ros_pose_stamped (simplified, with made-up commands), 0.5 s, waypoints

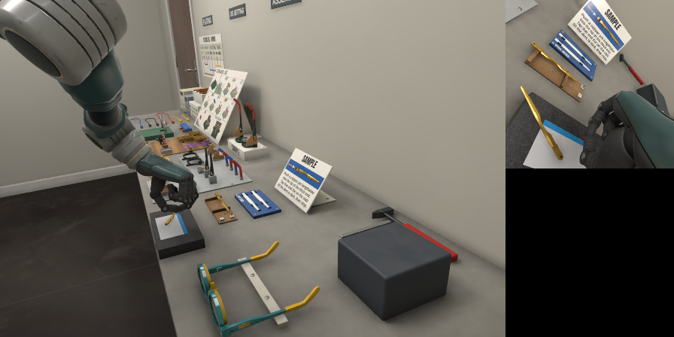R 384 -246 50, -8 -19 -98, 91 -41 1, 0, tips 17 40 107, 20 52 108, 6 45 65, -10 42 58, -21 41 52. Base. Camera 130 -868 382, 55 76 -35, 79 -61 -7
pose: {position: {x: 0.3843, y: -0.2465, z: 0.0500}, orientation: {x: 0.837, y: 0.538, z: -0.083, w: 0.059}}
gripper: {position: 0.0000}
thumb: {thumb_x: 0.0175, thumb_y: 0.0398, thumb_z: 0.1067}
index: {index_x: 0.0199, index_y: 0.0517, index_z: 0.1082}
middle: {middle_x: 0.0064, middle_y: 0.0447, middle_z: 0.0647}
ring: {ring_x: -0.0099, ring_y: 0.0416, ring_z: 0.0576}
little: {little_x: -0.0215, little_y: 0.0408, little_z: 0.0523}
base: {forward: 0.0000, left: 0.0000, turn_left: 0.000}

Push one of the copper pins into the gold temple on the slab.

pose: {position: {x: 0.3432, y: -0.2375, z: 0.0360}, orientation: {x: 0.936, y: 0.350, z: 0.027, w: -0.007}}
gripper: {position: 0.0002}
thumb: {thumb_x: 0.0182, thumb_y: 0.0437, thumb_z: 0.1042}
index: {index_x: 0.0203, index_y: 0.0475, index_z: 0.1056}
middle: {middle_x: 0.0065, middle_y: 0.0448, middle_z: 0.0647}
ring: {ring_x: -0.0095, ring_y: 0.0402, ring_z: 0.0588}
little: {little_x: -0.0211, little_y: 0.0408, little_z: 0.0521}
base: {forward: 0.0001, left: 0.0001, turn_left: 0.000}
